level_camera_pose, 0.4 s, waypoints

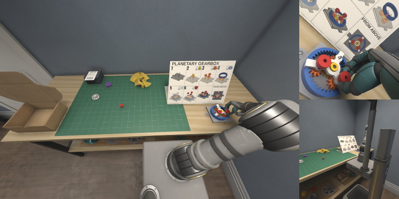R 500 551 331, 0 100 -1, 6 1 100, 18, tips 12 22 105, 20 53 105, 5 53 106. Base. Camera 616, 0 79 61, 100 0 0
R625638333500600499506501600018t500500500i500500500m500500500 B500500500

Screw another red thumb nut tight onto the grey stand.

R625638333500600499573501568004t502511498i499495498m500494498
